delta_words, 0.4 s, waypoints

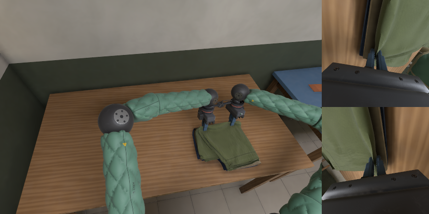R 445 851 547, 5 95 -30, -21 30 93, 9. L 278 853 509, 5 95 -30, 22 -31 -93, 7. Base. Camera 913, 3 79 61, 100 -3 0

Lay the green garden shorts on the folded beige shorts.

R down 5 away 2 tipaway 0 close 3 L down 3 away 2 tipaway 0 close 1 B500500500
